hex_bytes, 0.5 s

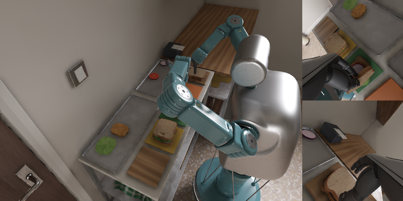R 265 775 1055, 5 99 15, 28 -16 95, 69, tips 15 5 124, 21 89 125, 4 89 125. L 120 724 757, 28 80 54, 36 -60 71, 4, tips 15 -37 125, 21 -55 126, 4 -57 126. Base. Camera 864, -3 71 70, 100 4 0

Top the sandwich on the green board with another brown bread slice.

8008008008008008004778008008008008008008008008008014AE8948E78007FDFD9800800800800800800800800800800800800
